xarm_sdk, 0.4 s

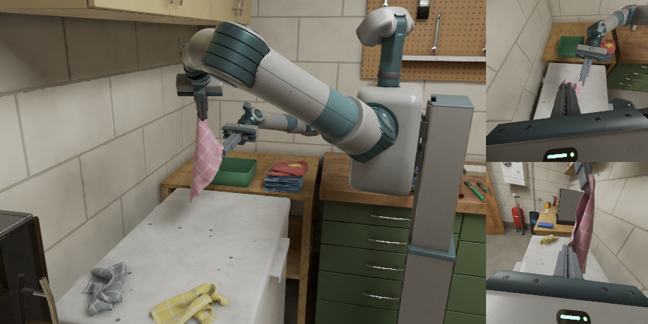R 562 53 280, 1 96 -27, 100 -1 1, 2. L 586 145 423, 28 -62 -73, -91 -42 1, 2. Base. Camera -35 1243 665, 38 -87 -30, -91 -40 1
right.set_servo_cartesian([561.6, 52.7, 280.1, 178.7, -74.5, 90.9])
right.set_gripper_position(11)
left.set_servo_cartesian([585.7, 145.1, 423.5, 179.5, -43.3, -64.8])
left.set_gripper_position(13)
base.move(0.0, 0.0, 0.0)

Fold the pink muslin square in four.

right.set_servo_cartesian([563.9, 27.1, 305.4, 179.0, -60.4, 90.5])
right.set_gripper_position(1)
left.set_servo_cartesian([587.8, 158.7, 404.0, 179.6, -48.3, -69.5])
left.set_gripper_position(35)
base.move(0.0, -0.1, 0.0)
